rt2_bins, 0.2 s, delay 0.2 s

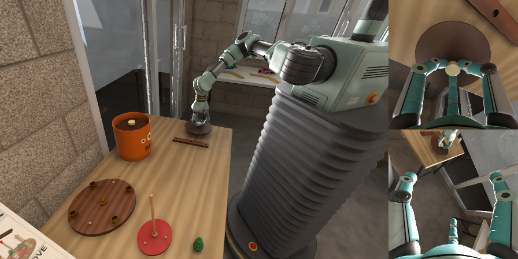R 418 -116 1101, 28 77 -57, 95 -13 29, 142, tips 0 -82 147, 71 41 147, -71 41 147. L 424 364 797, 0 0 -100, -46 89 0, 23, tips 0 19 145, 17 -10 146, -16 -10 146. Base. Camera -377 776 1366, 74 -36 -56, -39 -92 7

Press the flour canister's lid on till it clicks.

0 128 128 128 128 128 128 0 128 128 128 128 128 128 128 128 128 126 152 157 128 128 128 241 128 128 128 128 128 128 128 128 128 128 128 128
